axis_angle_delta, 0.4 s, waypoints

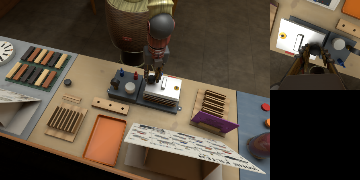R 547 214 164, 1 1 -100, 36 -93 0, 35. Base. Camera 983 227 785, -49 -10 -87, -23 97 2

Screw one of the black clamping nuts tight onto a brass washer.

position: 0.1 0.0 0.0; rotation: 0.01 0.01 -1.00 57.4; gripper: 0.0
base: 0.0 0.0 0.0
